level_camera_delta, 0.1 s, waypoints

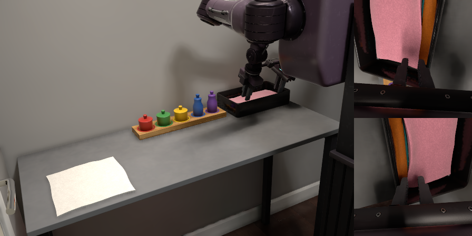R 430 563 1529, -14 95 29, -41 -32 85, 17. L 267 561 1451, -14 95 29, 42 32 -85, 17. Base. Camera 646, -3 41 91, 100 7 0

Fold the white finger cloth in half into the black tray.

R499489493501500501500 L499489493500500500500 B500500500
